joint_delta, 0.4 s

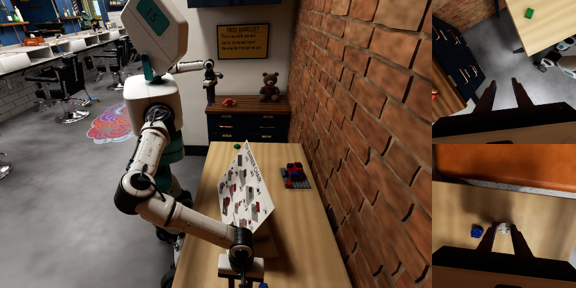R joints 97 111 -127 88 -92 60 -86, 191 -649 20, 0 0 -100, -90 43 0, 39. L joints 88 78 -84 98 90 -95 -22, 420 460 219, 0 0 -100, -66 -75 0, 44. Torso joints 350. Base. Camera 43 -996 819, 22 82 -53, 96 -29 -5

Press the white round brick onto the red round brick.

R496504513508497509504461 B500500500
